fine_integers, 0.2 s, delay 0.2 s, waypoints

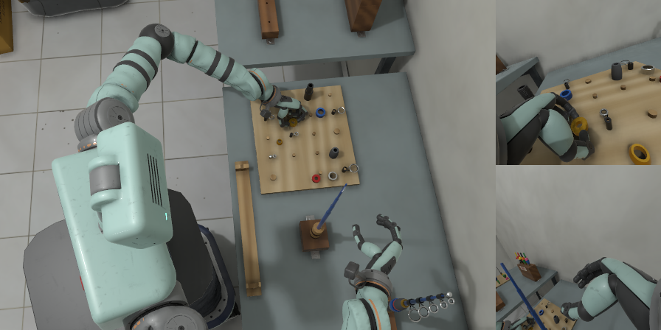R 516 -173 410, 4 87 -50, 100 -5 -1, 38, tips 13 14 104, 18 65 105, 3 65 106. L 574 239 11, -1 -46 -89, -100 2 0, 13, tips 15 -21 90, 15 -57 91, 5 -38 54. Base. Camera 225 -274 1305, 12 32 -94, 93 -37 0
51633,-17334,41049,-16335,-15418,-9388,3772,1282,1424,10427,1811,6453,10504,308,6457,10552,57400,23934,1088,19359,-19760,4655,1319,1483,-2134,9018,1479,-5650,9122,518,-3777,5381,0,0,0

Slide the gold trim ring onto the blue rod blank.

51635,-17382,41054,-16360,-15465,-9324,3770,1292,1398,10427,1808,6460,10501,312,6465,10548,57370,23807,2607,19319,-19827,4697,0,1448,-2375,8898,1447,-5393,9054,519,-3779,5371,-1,-61,6
